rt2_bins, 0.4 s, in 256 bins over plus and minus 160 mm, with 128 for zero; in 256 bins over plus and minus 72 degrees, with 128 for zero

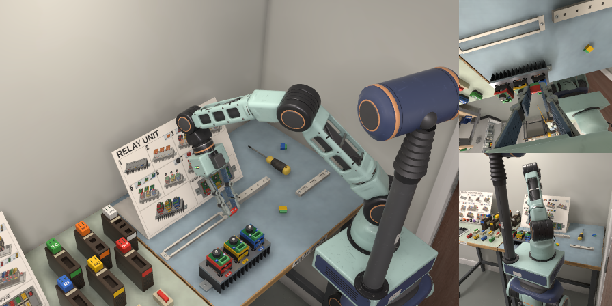R 364 257 151, -58 -8 -81, 13 -99 0, 25. Base. Camera -537 1030 1382, 58 -49 -65, -62 -78 4

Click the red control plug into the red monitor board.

0 77 187 136 126 149 127 224 128 128 128
